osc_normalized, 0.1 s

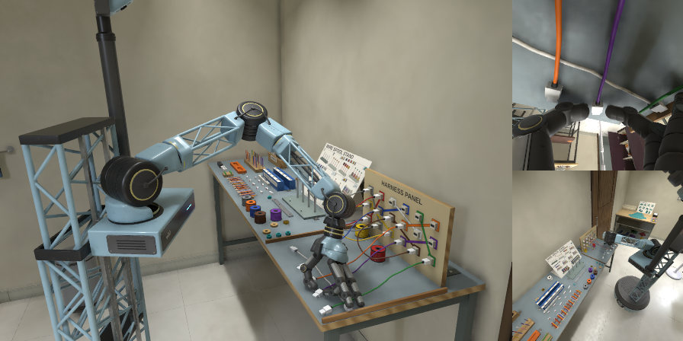R 610 26 10, -24 -36 -90, 76 -65 6, 24, tips 0 -25 157, 30 125 157, 0 22 160, -30 124 157. Base. Camera 555 -997 719, -12 95 -29, 99 11 -4

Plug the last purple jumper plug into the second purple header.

[0.000, -0.002, -0.012, 0.000, 0.000, 0.000, 0.68, 0.000, 0.000, 0.000, 0.000, 0.000, 0.000, 0.000, 0.000, 0.000, 0.000, 0.000, 0.000, 0.000, 0.000, 0.000]
